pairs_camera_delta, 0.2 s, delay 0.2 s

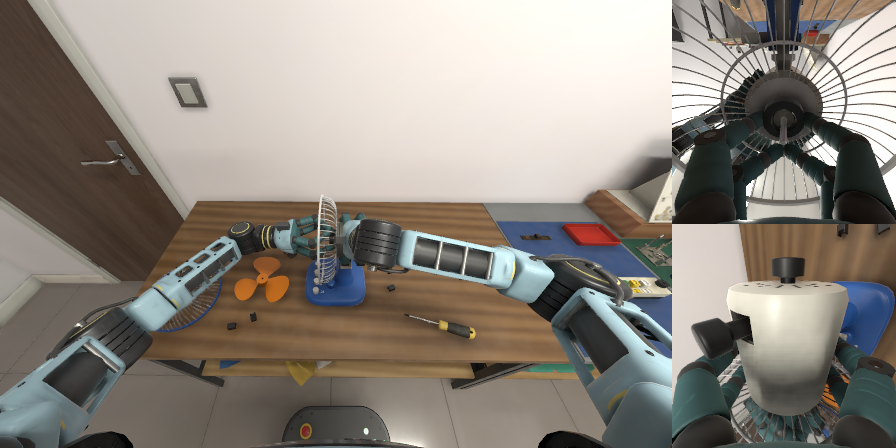R 34 37 573, -14 3 99, -1 100 -3, 81, tips 19 -46 131, 19 51 131, -19 51 131, -19 -47 131. L -18 27 566, 100 -4 -7, 2 -75 67, 34, tips 18 24 131, 19 -25 131, -19 -7 126, -19 7 126. Base. Head 0 47. Camera 681, 0 -68 -73

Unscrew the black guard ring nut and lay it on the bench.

R: position x=+1 y=-1 z=-1 rotation rx=+0.0 ry=+0.2 rz=-0.2 grip=-15 thumb thumb_x=+0 thumb_y=+38 thumb_z=-7 index index_x=-1 index_y=-61 index_z=-19 middle middle_x=-1 middle_y=-62 middle_z=-18 ring ring_x=-1 ring_y=+58 ring_z=-19 | L: position x=-2 y=+3 z=-1 rotation rx=+6.3 ry=+0.1 rz=+0.0 grip=+15 thumb thumb_x=+0 thumb_y=+9 thumb_z=+0 index index_x=+0 index_y=-9 index_z=+0 middle middle_x=+0 middle_y=-13 middle_z=+2 ring ring_x=+0 ring_y=+13 ring_z=+2 | base forward=+0 left=+0 turn_left=+0.0
